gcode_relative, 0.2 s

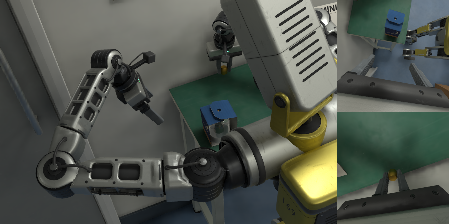R 600 -110 49, 11 -2 -99, 22 98 0, 23. L 371 223 224, -4 -42 -91, -100 9 0, 96. Base. Camera -425 404 1024, 68 -19 -71, -38 -92 -12

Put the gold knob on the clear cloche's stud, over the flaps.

T1 G91 G1 X-18.6 Y11.5 Z34.9 A0.0 B0.0 C0.0 S9.6
T2 G91 G1 X0.0 Y0.0 Z0.0 A0.0 B0.0 C0.0 S96.9
